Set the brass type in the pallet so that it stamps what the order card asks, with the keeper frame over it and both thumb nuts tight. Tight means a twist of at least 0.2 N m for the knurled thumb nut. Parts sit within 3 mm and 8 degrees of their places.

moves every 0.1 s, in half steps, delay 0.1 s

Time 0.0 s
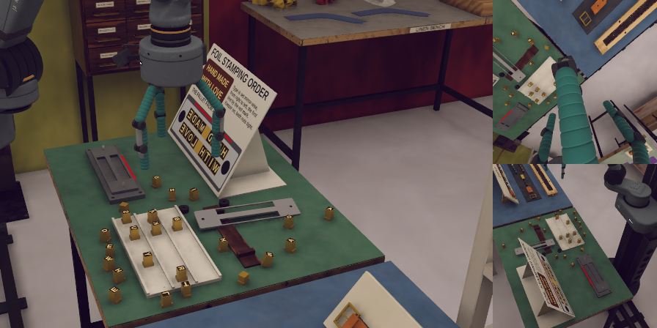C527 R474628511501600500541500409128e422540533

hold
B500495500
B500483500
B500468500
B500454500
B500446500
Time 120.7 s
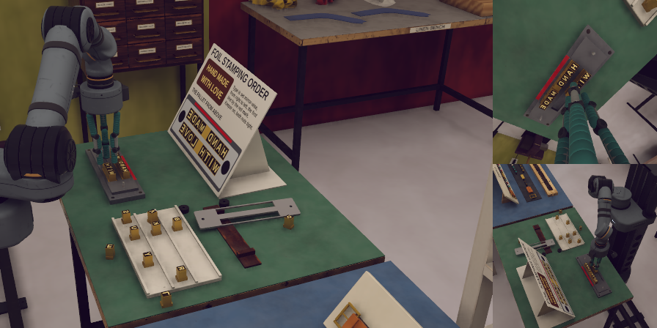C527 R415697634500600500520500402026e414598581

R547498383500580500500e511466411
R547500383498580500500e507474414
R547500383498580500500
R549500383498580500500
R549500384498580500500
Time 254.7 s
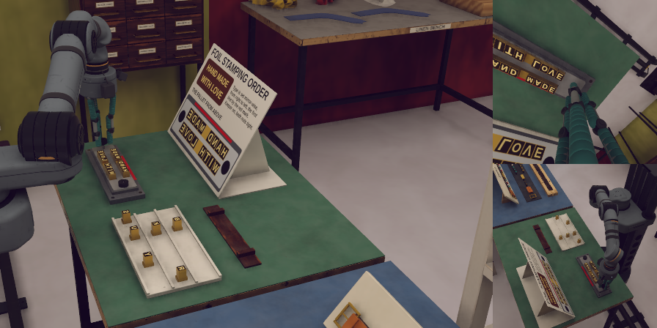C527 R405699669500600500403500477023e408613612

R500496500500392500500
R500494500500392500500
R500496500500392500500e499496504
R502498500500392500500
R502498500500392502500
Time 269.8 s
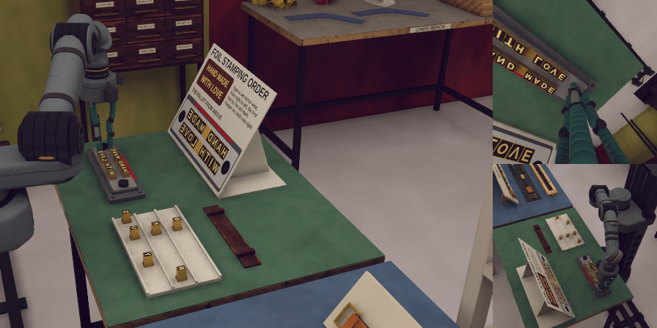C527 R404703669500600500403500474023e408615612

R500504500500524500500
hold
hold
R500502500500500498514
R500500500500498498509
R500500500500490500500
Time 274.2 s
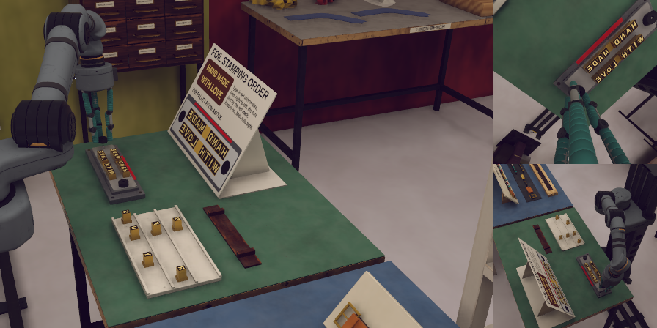C527 R403699672507599487541485410029e402612624

R534498504545500524500
R536498503552500526500
R534498506554500526500
R534496506554500526500
R536496505552500526500
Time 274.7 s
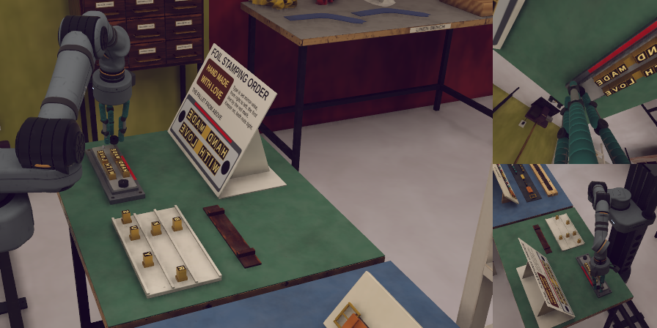C527 R412698673488595528540531414029e418607598

R540496504552500526500
R540496504554500526500e535584409
R540496504555500523500e526610415
R538496503555500523500
R538502503556500525500
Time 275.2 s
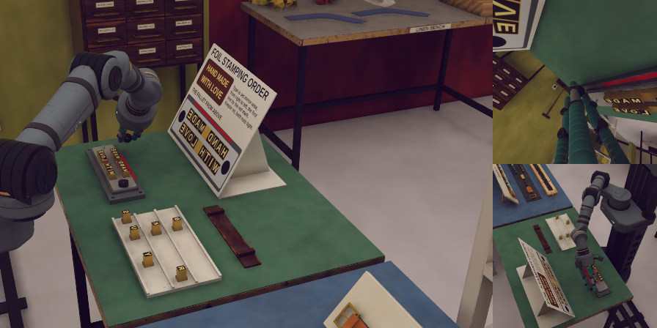C527 R421697674471572564529570435029e428623575

R536524503553500524500
R533542502547500521500
R525540500533502514500
R514528499520502507500
R504518499
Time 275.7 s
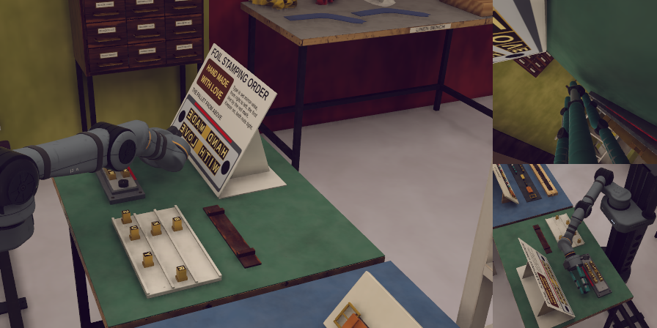C527 R430703675460531586513595471029e435656565

R500512500
R502510500
hold
R500504500
R500504500
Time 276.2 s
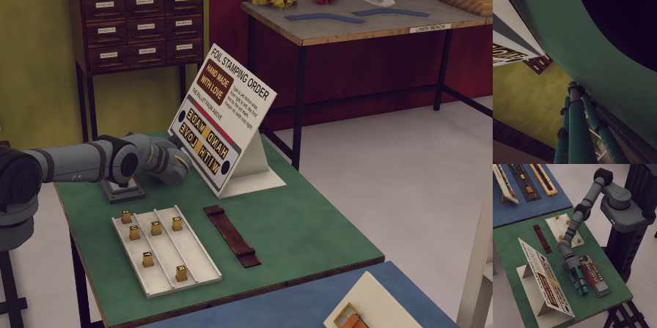C527 R431707675460525588511597477029e435662564

hold
R500502500
hold
hold
R500502500500500500515
R500502500500500500508
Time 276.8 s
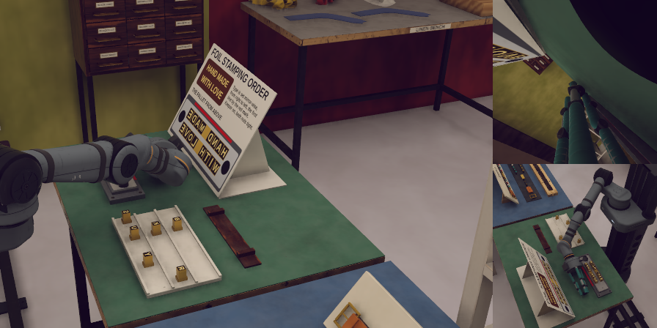C527 R431707675460525588510597477029e435662564

hold
hold
R498498500498500499507
R500496502493500498500
R499494504482500492500
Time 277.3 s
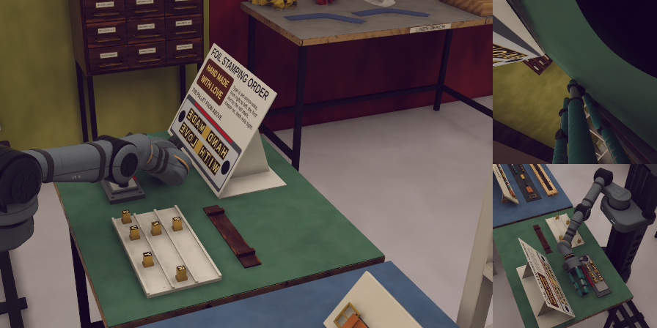C527 R431707675460526588511597477037e435662564

R498498507468500487500
R496498509458500482500
R497500511449498478500
R499500511447500476500
R499502511444500475500
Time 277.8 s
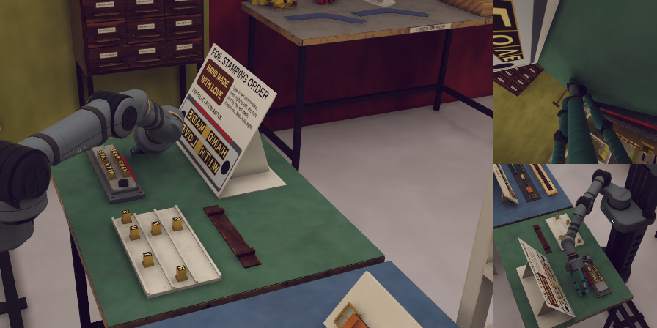C527 R430706677466560573525580445043e435640573

R496502509444500475500
R495502512444500475500
R496504509444500475500e467444614
R496506509444500473500e455478615
R500508506446502472500e448504614
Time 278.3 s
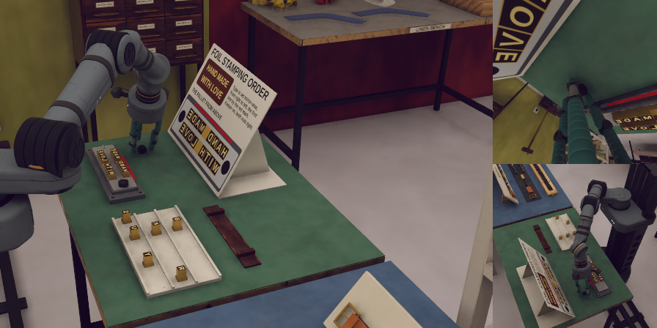C527 R429707679483592534539538416043e431615600

R500508506450502475500e447522610
R499508504460502479500e452532586
R499506502476502485500
R500504498488500493500
hold
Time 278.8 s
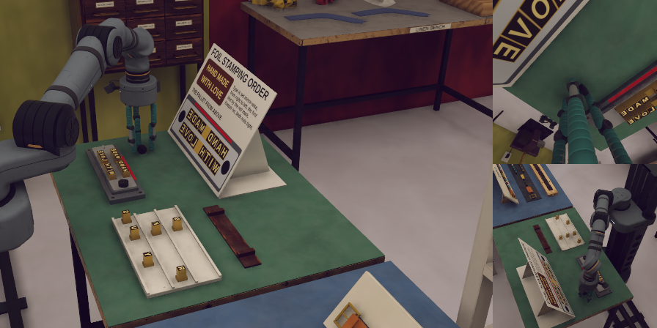C527 R429709681499600502541502409043e419619624

hold
hold
R497502495500502500496
R498504490500502500486
hold
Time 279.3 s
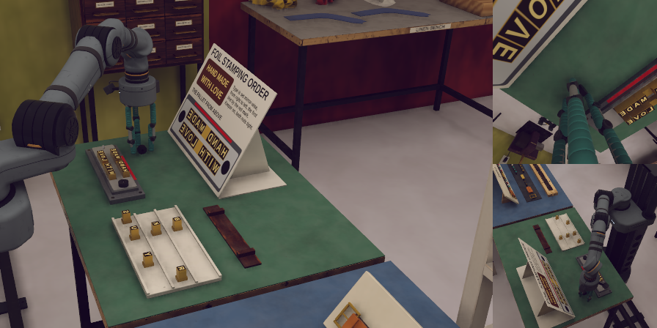C527 R429709680500600500541500409042e419620625

hold
R500500500
R500500500500500500494
R500498500
R500496500
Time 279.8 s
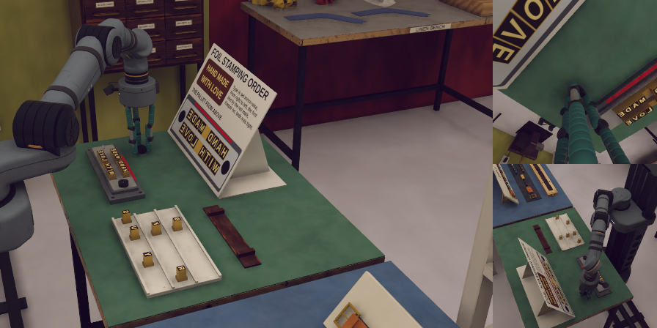C527 R429709679500600501541501409029e419619624

R500492500502500501505
R500490498509500504500
R501490498526500512500
R501492498542500520500
R503492495552500526500
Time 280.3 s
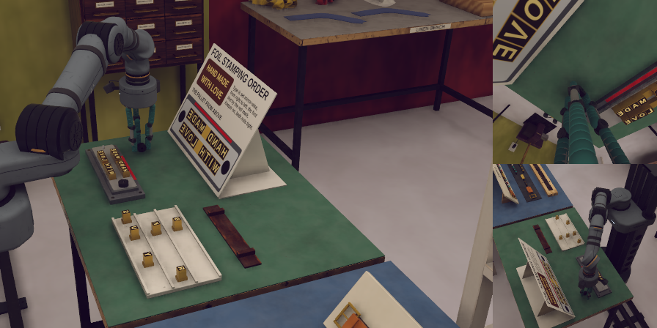C527 R429707680497600509541510409028e421616618

R500492494558500527500
R500494494558500527500
R504496493558500527500
R505498495559500529500
R505498495561498528500e513628396
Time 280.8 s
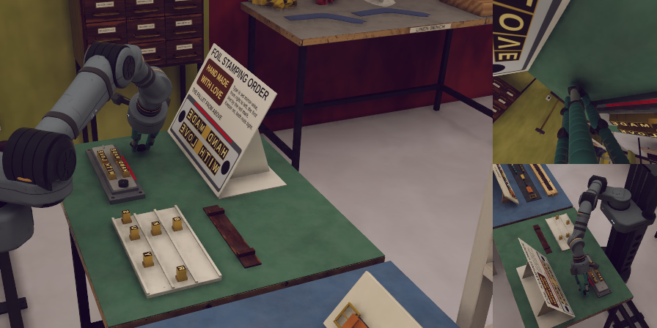C527 R429706678475577559531564430028e432618589

R503498495558498525500
R501500496553500522500
R501502496539500517500
R501502498523500511500
R500504498
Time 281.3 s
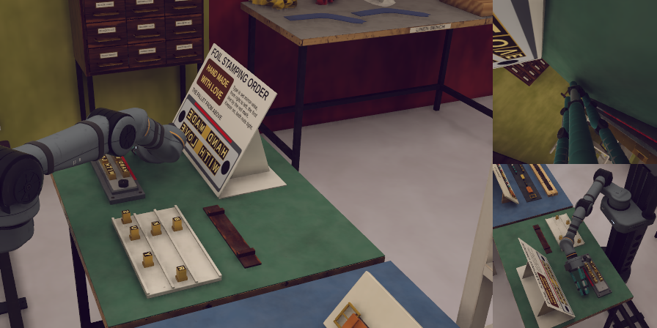C527 R430706677463540584516592463029e434648569

R500506500504500501500
R500506500
R500506500
hold
hold
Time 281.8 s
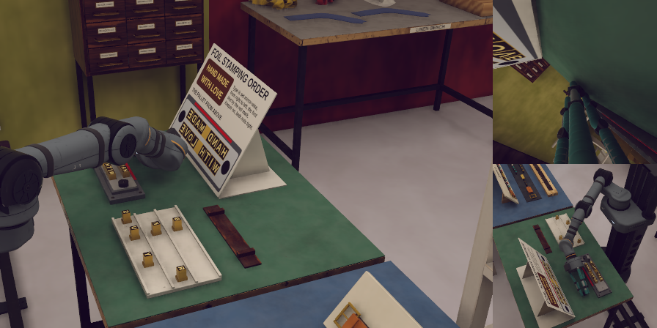C527 R430707677462537585515593466029e434652568

hold
R500504500498500500514
R500504500498500500506
hold
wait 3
R498502500500500498503
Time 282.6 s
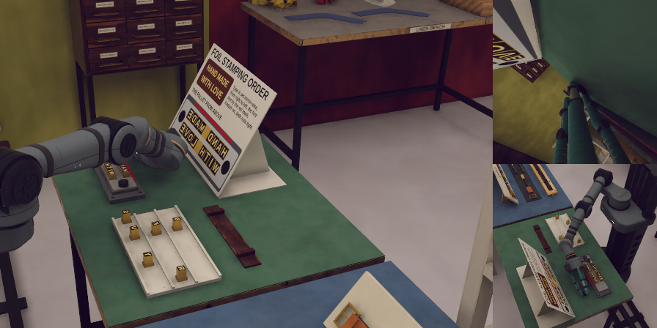C527 R430707677462537585515593466034e434652568

R498500500
R500494500
R501486498
R505480495
R503476495498498499500
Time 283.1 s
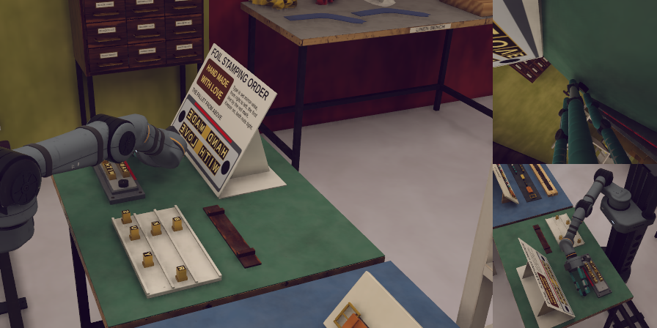C527 R430705676463538585516593466037e434651567

R500472498494496493500
R499464502486492479500
R499454504477488465500
R499466504468482456500
R500486502463476452500
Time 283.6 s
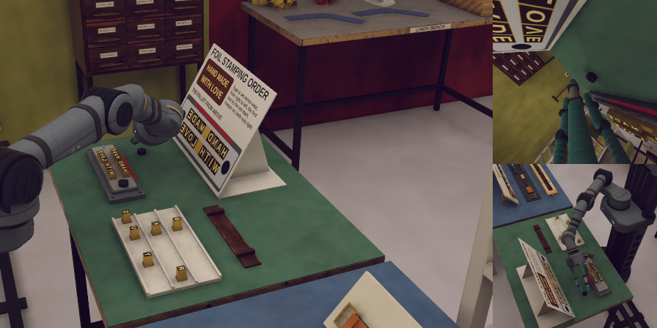C527 R430696676466554577535583457037e433636569

R502500501461472452500
R502504501460470454500
R500504502458468455500
R500504502456466457500e476468593
R502504501455466462500
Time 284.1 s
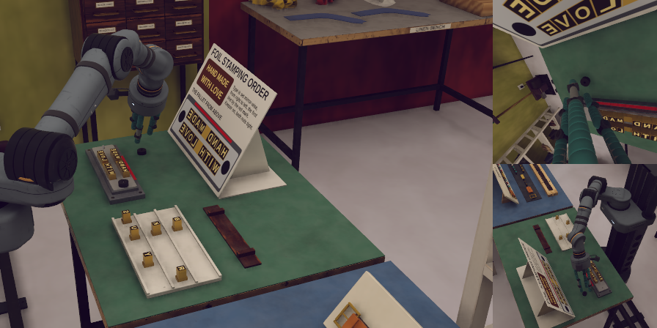C527 R430696676479587544576543451037e431613588

R504506499454466464500
R502514500457466470500
R500526500461468475500
R500530498471478483500
R498526499483488490500
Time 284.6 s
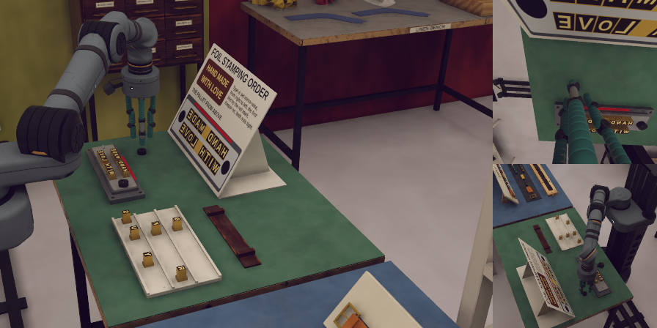C527 R431700676497600505595504469037e423614613

R501514498
R500506498498498499500
hold
hold
R502500500
